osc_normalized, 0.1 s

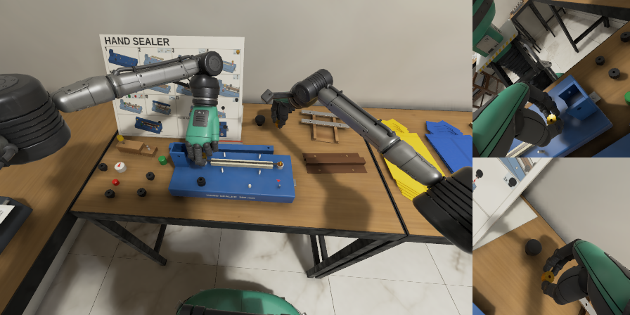R 665 -90 42, 0 0 -100, 96 27 0, 14, tips 15 33 124, 24 61 126, 6 62 125, -10 42 56, -22 42 51. L 478 132 78, 0 0 -100, 100 -5 0, 10, tips 21 -34 123, 24 -57 125, 6 -61 125, -10 -43 56, -22 -42 51. Base. Head 4 43. Camera 151 8 496, 61 6 -79, 8 -100 -1

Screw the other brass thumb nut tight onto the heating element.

[0.000, 0.000, 0.000, 0.000, 0.000, 0.000, 1.00, 0.000, 0.000, 0.000, 0.000, 0.000, 0.000, 0.000, 0.000, 0.000, 0.000, 0.000, 0.000, 0.000, 0.000, 0.000, 0.000, 0.000, 0.000, 0.000, 0.000, 0.000, 0.99, 0.022, 0.049, 0.024, 0.003, -0.025, 0.009, 0.000, -0.034, 0.014, 0.000, 0.000, 0.000, 0.000, 0.000, 0.000, 0.000, 0.000, 0.000, 0.000, 0.000]
